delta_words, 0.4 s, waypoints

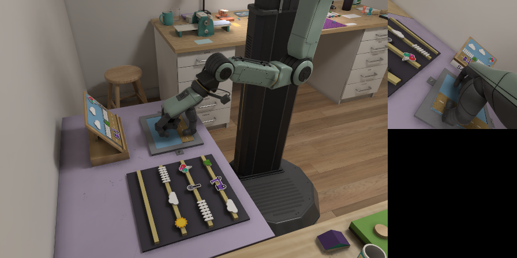R -63 571 746, -13 99 -4, -94 -13 -31, 25, tips 22 26 129, 22 87 130, 8 53 89, -13 49 80. Base. Camera 577, 0 59 81, 100 1 0

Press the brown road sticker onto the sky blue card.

R left 21 up 4 away 68 tipaway 0 open 1t500499500i500500500m500500500r500500500 B500500500
